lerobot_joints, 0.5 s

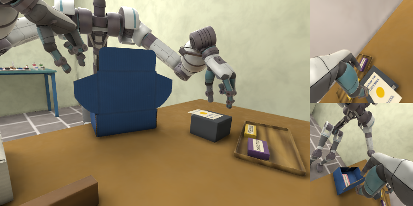R joints 87 33 -46 73 116 -107 -94, 731 -156 257, -6 33 -94, -70 66 28, 23, tips 21 28 153, 22 88 155, 9 55 93. L joints 66 38 -32 94 28 -83 26, 841 328 139, -1 15 -99, -100 -4 1, 45, tips 22 -13 153, 21 -103 155, 9 -54 93. Torso joints 467. Base. Camera 1323 -150 276, -89 40 -24, 40 92 4
{"right_j1.pos": 86.6, "right_j2.pos": 33.2, "right_j3.pos": -45.6, "right_j4.pos": 73.4, "right_j5.pos": 115.6, "right_j6.pos": -107.4, "right_j7.pos": -94.0, "right_grip.pos": 20, "right_thumb_x.pos": 21.4, "right_thumb_y.pos": 27.8, "right_thumb_z.pos": 152.9, "right_index_x.pos": 22.1, "right_index_y.pos": 88.3, "right_index_z.pos": 154.9, "right_middle_x.pos": 9.0, "right_middle_y.pos": 54.9, "right_middle_z.pos": 93.2, "left_j1.pos": 66.4, "left_j2.pos": 38.0, "left_j3.pos": -31.9, "left_j4.pos": 93.7, "left_j5.pos": 28.2, "left_j6.pos": -82.6, "left_j7.pos": 25.6, "left_grip.pos": 38, "left_thumb_x.pos": 21.6, "left_thumb_y.pos": -12.7, "left_thumb_z.pos": 153.2, "left_index_x.pos": 21.5, "left_index_y.pos": -102.7, "left_index_z.pos": 154.6, "left_middle_x.pos": 8.7, "left_middle_y.pos": -54.5, "left_middle_z.pos": 93.0, "t1.pos": 467.4, "forward.pos": 0.0, "left.pos": 0.0, "turn_left.pos": 0.0}

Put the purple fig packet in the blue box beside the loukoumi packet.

{"right_j1.pos": 86.6, "right_j2.pos": 33.2, "right_j3.pos": -45.5, "right_j4.pos": 73.4, "right_j5.pos": 115.7, "right_j6.pos": -107.4, "right_j7.pos": -93.9, "right_grip.pos": 19, "right_thumb_x.pos": 21.2, "right_thumb_y.pos": 28.0, "right_thumb_z.pos": 153.0, "right_index_x.pos": 22.0, "right_index_y.pos": 87.7, "right_index_z.pos": 154.9, "right_middle_x.pos": 8.9, "right_middle_y.pos": 54.9, "right_middle_z.pos": 93.3, "left_j1.pos": 76.4, "left_j2.pos": 28.2, "left_j3.pos": -34.6, "left_j4.pos": 73.8, "left_j5.pos": 14.8, "left_j6.pos": -86.0, "left_j7.pos": 38.8, "left_grip.pos": 39, "left_thumb_x.pos": 21.5, "left_thumb_y.pos": -12.7, "left_thumb_z.pos": 153.2, "left_index_x.pos": 21.5, "left_index_y.pos": -102.8, "left_index_z.pos": 154.7, "left_middle_x.pos": 8.7, "left_middle_y.pos": -54.6, "left_middle_z.pos": 92.9, "t1.pos": 467.2, "forward.pos": 0.0, "left.pos": -0.1, "turn_left.pos": 0.0}
